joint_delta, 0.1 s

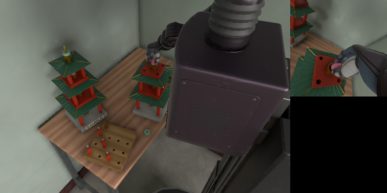R joints -48 49 31 130 26 -66 53, 291 -413 1098, 0 1 -100, 83 -55 0, 14, tips 13 25 104, 20 52 105, 5 53 105, -8 36 47, -18 34 43. Torso joints 929. Base. Camera 69 319 1703, 23 -64 -74, -94 -33 0

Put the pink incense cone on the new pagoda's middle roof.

R500485495501483517500486t501509497i499494498m500495498r500499500l500500500 B500500500
